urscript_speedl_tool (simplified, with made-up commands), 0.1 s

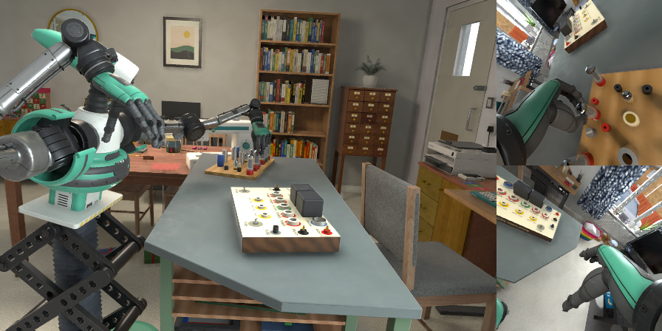R -234 143 754, 1 100 0, 99 -1 -15, 96, tips 15 -12 123, 21 106 124, 4 106 125, -13 107 122, -28 104 102. L 59 338 1625, 0 100 -1, -36 1 93, 20, tips 15 -30 124, 23 -66 125, 6 -64 124, -10 -40 61, -21 -40 55. Base. Camera 433, 1 24 97, 100 -5 0

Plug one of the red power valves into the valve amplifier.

right: speedl(in_tool([0.000, 0.000, 0.000, 0.00, 0.00, 0.00]), a=5)
right: rq_move(0)
right: set_thumb([0.000, 0.000, 0.000])
right: set_index([0.000, 0.000, 0.000])
right: set_middle([0.000, 0.000, 0.000])
right: set_ring([0.000, 0.000, 0.000])
right: set_little([0.000, 0.000, 0.000])
left: speedl(in_tool([0.001, 0.000, -0.011, 0.00, 0.00, 0.00]), a=5)
left: rq_move(240)
left: set_thumb([0.000, 0.000, 0.000])
left: set_index([0.000, 0.000, 0.000])
left: set_middle([0.000, 0.000, 0.000])
left: set_ring([0.000, 0.000, 0.000])
left: set_little([0.000, 0.000, 0.000])
set_base([0.000, 0.000, 0.00])
